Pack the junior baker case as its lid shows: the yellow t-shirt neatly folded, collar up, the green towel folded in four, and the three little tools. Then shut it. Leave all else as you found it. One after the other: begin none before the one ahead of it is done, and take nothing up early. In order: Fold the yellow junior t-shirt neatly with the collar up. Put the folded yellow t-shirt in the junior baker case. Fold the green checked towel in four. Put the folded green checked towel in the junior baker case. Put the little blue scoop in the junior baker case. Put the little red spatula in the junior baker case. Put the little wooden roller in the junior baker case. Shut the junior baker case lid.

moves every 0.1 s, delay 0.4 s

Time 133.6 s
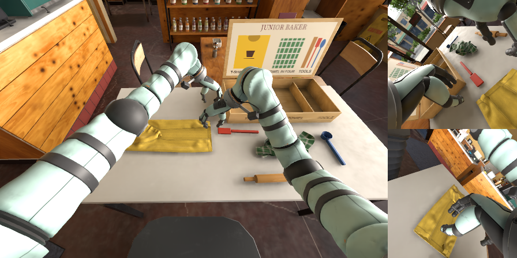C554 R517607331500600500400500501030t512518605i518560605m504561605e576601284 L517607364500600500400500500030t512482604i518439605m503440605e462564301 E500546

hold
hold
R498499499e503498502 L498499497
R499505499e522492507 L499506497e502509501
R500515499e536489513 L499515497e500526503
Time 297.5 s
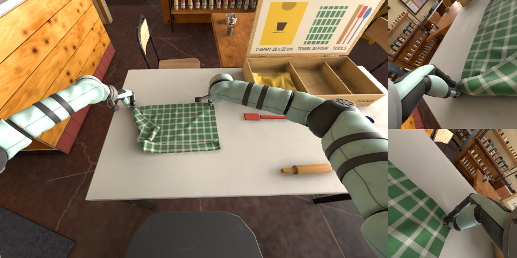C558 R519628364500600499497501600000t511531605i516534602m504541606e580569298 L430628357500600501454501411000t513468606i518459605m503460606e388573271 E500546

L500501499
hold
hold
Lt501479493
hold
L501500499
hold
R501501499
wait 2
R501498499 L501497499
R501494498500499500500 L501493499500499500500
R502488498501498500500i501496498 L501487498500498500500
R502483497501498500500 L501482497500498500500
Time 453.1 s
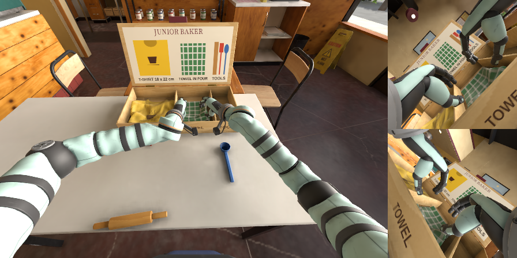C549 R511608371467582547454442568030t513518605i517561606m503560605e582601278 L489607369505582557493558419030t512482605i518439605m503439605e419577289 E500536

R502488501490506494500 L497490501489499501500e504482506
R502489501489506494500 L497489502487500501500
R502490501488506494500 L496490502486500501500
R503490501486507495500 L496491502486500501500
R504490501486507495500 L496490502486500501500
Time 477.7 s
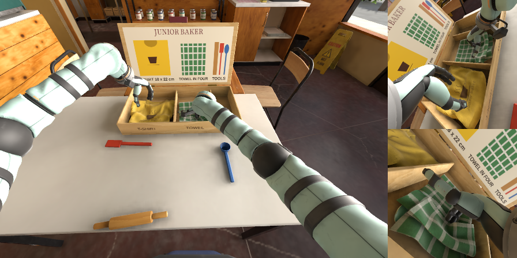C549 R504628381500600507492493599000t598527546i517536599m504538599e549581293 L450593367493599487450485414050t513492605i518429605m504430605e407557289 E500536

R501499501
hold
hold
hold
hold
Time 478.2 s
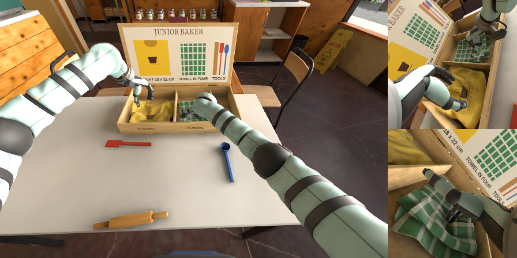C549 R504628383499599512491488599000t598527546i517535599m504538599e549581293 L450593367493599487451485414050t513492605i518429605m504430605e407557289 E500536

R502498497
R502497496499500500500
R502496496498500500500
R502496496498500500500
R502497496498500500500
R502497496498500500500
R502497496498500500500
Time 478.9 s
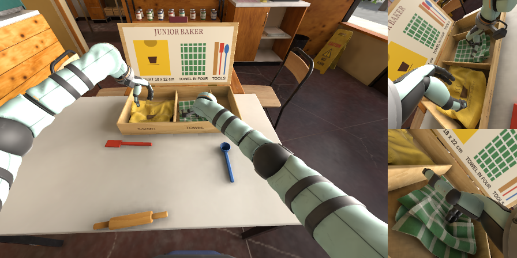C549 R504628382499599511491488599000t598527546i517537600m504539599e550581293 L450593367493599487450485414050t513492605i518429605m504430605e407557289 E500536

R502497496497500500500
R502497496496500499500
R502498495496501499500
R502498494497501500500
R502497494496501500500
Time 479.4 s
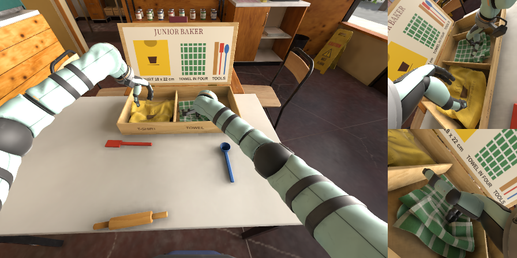C549 R505627381499600507491493599000t598527546i517538600m504539599e550581293 L450593366493599487450485414050t513492605i518429605m504430605e407557289 E500536

R502497495495500500500
R503497494495500500500
R503497493496501500500
R503496493496501500500
R502495494495501500500
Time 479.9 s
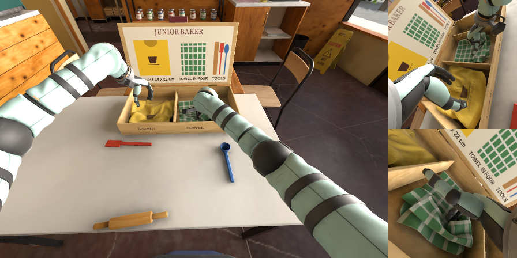C549 R506627379500600499492501600000t598527546i517538600m504539599e549579293 L450593366493599487451485414050t513492605i518429605m504430605e407557289 E500536

R502495494496501500500
R503495493496500500500
R503495494497500499500
R502495494497501499500
R502495493497501500500
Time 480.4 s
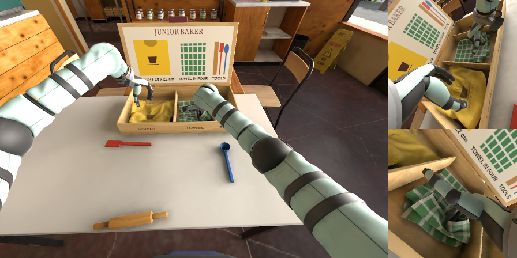C549 R506626377500600491494509599000t598527546i517538600m504539599e548577294 L450593366493599487451485414050t513492605i518429605m504430605e407557289 E500536

R502495493497501500500
R502495494497501500500
R502495494497500500500
R502495493498500500500
R502494493498501500500
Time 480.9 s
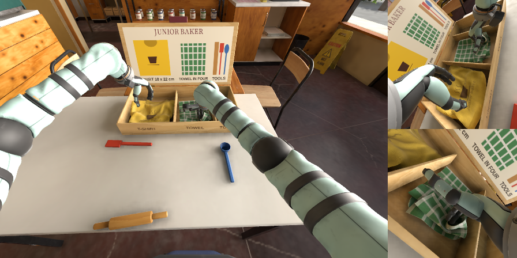C549 R507624374501599485495515599000t598527546i517538600m504539599e548577294 L450593366493599487450485414050t513492605i518429605m504430605e407557289 E500536

R502495494498501500500
R502496494498501500500
R502496493498501500500
R501496493498501500500
R501497492497501500500
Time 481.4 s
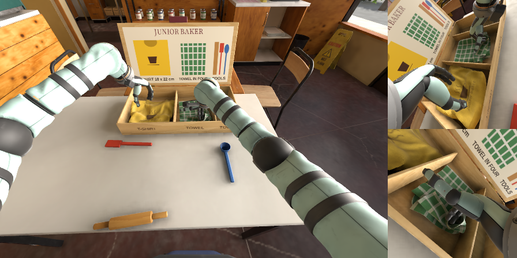C549 R508622372501598480496520598000t598527546i517538600m504539599e549577294 L450593366493599487451485414050t513492605i518429605m504430605e407557289 E500536

R501498492
R501498493499500500500
R502498493498500500500
R501498493
R501499493
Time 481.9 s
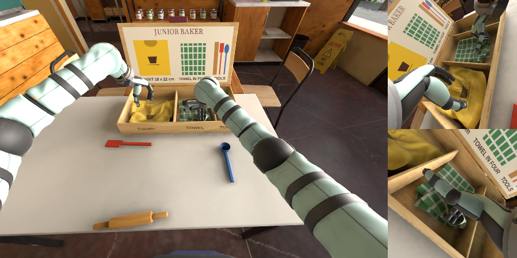C549 R508621369501597476498524597000t598527546i517538600m504539599e549578294 L450593366493599487451485414050t513492605i518429605m504430605e407557289 E500536

R501499493499500500500
R501499494
hold
R501498498
hold
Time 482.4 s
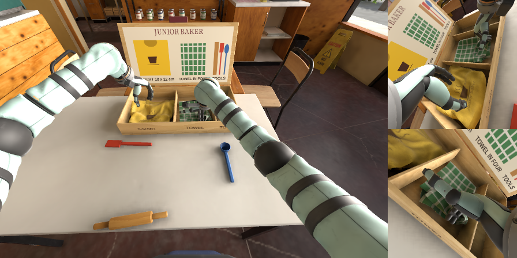C549 R508621366501597474498526597000t598527546i517538600m504539599e551580293 L450593366493599487451485414050t513492605i518429605m504430605e407557289 E500536

hold
R501495498
R501491498499500500500
R502488497
R502486497499500501500
R503485498
R504483498498500500500
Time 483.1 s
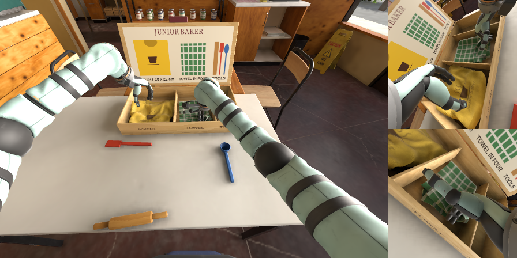C549 R508621365501596473498527596000t598527546i517538600m504539599e551581293 L450593366493599487451485414050t513492605i518429605m504430605e407557289 E500536

R506480499497499500500e500484506
R507479500497499500500
R509480501497499500500
R511480502496498500500
R512482503496498500500
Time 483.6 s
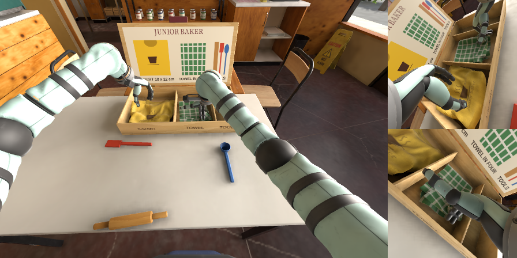C549 R509614365500596471498529596000t598527546i517538600m504539599e551578294 L450593366493599487451485414050t513492605i518429605m504430605e407557289 E500536

R512484504497498500500
R511487504498499500500
R510489502498499500500
R509491501
R507493501
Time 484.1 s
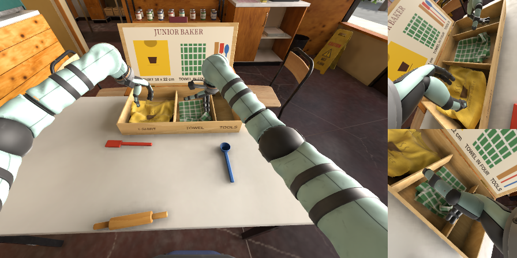C549 R514604367501593464495536593000t598527546i517538600m504539599e551569297 L450593367493599487451485414050t513492605i518429605m504430605e407557289 E500536

R504496499500500500500
hold
hold
R501498498
R501498499501499500500
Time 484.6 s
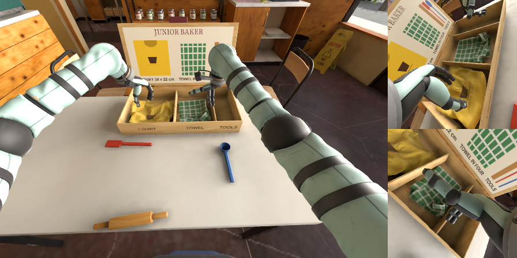C549 R518599369502592461493539592000t598527546i517538600m504539599e551563299 L450593367493599487451485414050t513492605i518429605m504430605e407557289 E500536

R501498499
R501499499501499500500
R501499499502499500500
hold
R501499498501499501500
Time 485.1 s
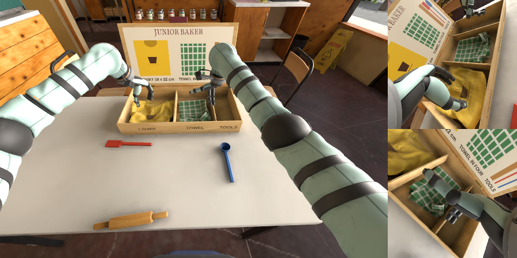C549 R519599370502592462493538592000t598527546i517538600m504539599e551562299 L450593367493599487451485414050t513492605i518429605m504430605e407557289 E500536

R500499499502499501500
R500499499502499500500
R501499499502499500500
R501499499502499500500
R501499500502499500500
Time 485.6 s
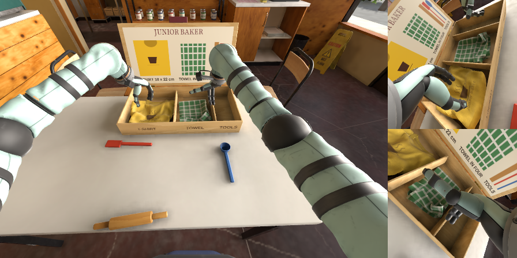C549 R519599371503593464491536593000t598527546i517538600m504539599e551563299 L450593367493599487451485414050t513492605i518429605m504430605e407557289 E500536

R501499500502499501500
R500499499502499501500
R500499499502499500500
R500499500502498500500
R501500500502498501500
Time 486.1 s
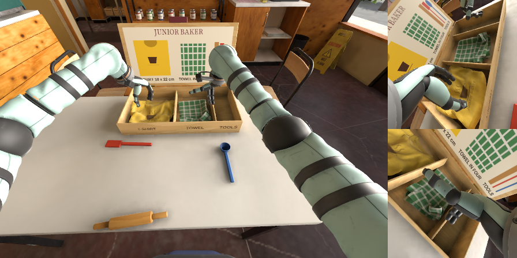C549 R518600372503595468489532594000t598527546i517538600m504539599e552564299 L450593367493599487451485414050t513492605i518429605m504430605e407557289 E500536

R501500500503499501500
R501500500503499501500
R500500500503498501500
R500500500503498500500
R500501501503498500500
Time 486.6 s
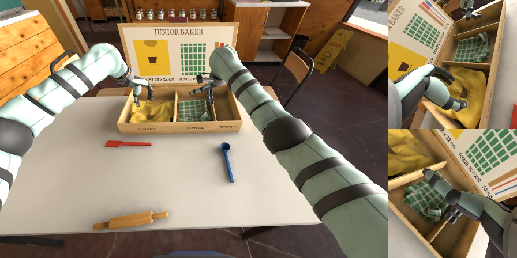C549 R518600374503596471486529595000t598527546i517538600m504539599e552565299 L450593367493599487451485414050t513492605i518429605m504430605e407557289 E500536

R501501501503498501500
R501501501503498501500
R500501501503498501500
R500501501503498501500
R501501501504498500500
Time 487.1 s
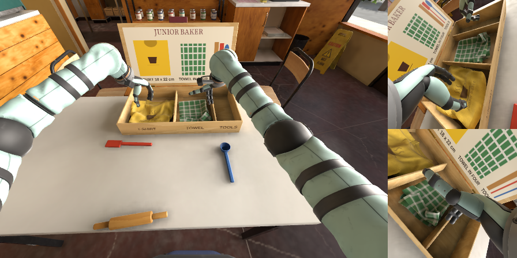C549 R518602376503597477483523596000t598527546i517538600m504539599e554567298 L450593367493599487451485414050t513492605i518429605m504430605e407557289 E500536

R501502501504498500500
R501502501504498501500
R500502501504498501500
R500502501503498501500
R500502501503498501500
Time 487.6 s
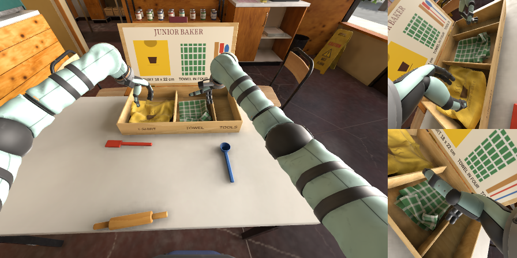C549 R517603378503599483479517596000t598527546i517538600m504539599e555569298 L450593367493599487451485414050t513492605i518429605m504430605e407557289 E500536

R501502501504498501500
R501502501504498501500
R500503501503497501500
R500503501503498500500
R500503501504498500500
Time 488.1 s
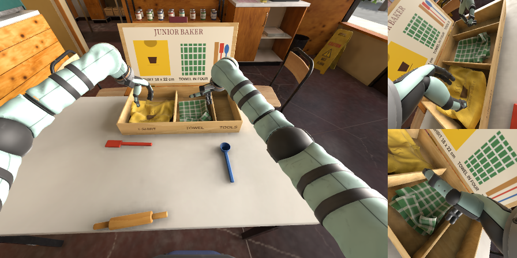C549 R517605380502599490475510596000t598527546i517538600m504539599e557571297 L450593367493599487451485414050t513492605i518429605m504430605e407557289 E500536

R501502501504498501500
R501502501503498501500
R501503501503498501500
R501503501504499501500
R501502501504500501500
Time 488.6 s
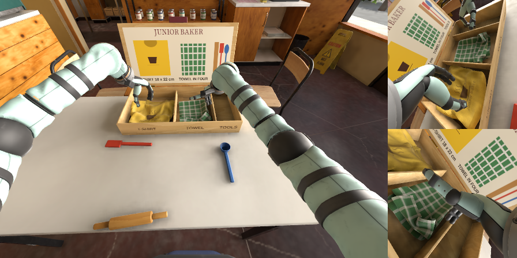C549 R517608382502600497470504595000t598527546i517538600m504539599e558574297 L450593367493599487451485414050t513492605i518429605m504430605e407557289 E500536

R501502501503500501500
R501503501503500501500
R500503501504500501500
R501503501503500501500
R501503501503500501500
